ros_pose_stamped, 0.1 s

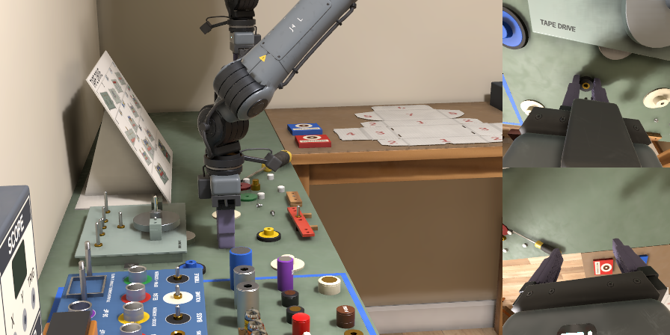R 138 -223 180, 1 3 -100, 6 -100 -3, 94. L 214 430 13, 0 0 -100, 1 -100 0, 25. Base. Camera 267 1793 526, -7 -96 -27, -100 8 -2
right_pose: {position: {x: 0.1378, y: -0.2230, z: 0.1799}, orientation: {x: -0.999, y: -0.032, z: -0.007, w: 0.014}}
right_gripper: {position: 0.0940}
left_pose: {position: {x: 0.2138, y: 0.4302, z: 0.0129}, orientation: {x: -1.000, y: -0.005, z: -0.001, w: 0.002}}
left_gripper: {position: 0.0255}
base: {forward: 0.0000, left: 0.0000, turn_left: 0.000}

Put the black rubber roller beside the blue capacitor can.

left_pose: {position: {x: 0.2121, y: 0.4349, z: 0.0165}, orientation: {x: -1.000, y: -0.012, z: 0.000, w: 0.002}}
left_gripper: {position: 0.0000}
base: {forward: -0.0001, left: 0.0000, turn_left: 0.000}
